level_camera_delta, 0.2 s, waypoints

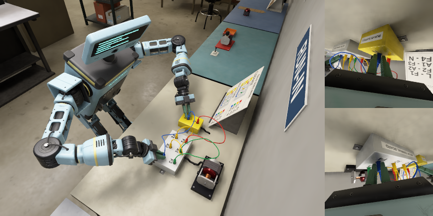R 19 858 491, 70 69 19, -27 1 96, 11. L 174 859 765, 21 63 -75, 96 0 26, 12. Base. Camera 929, 2 72 69, 100 -2 0

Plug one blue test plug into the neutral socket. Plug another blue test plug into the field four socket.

R499504500500500501489 L500503500501499500488
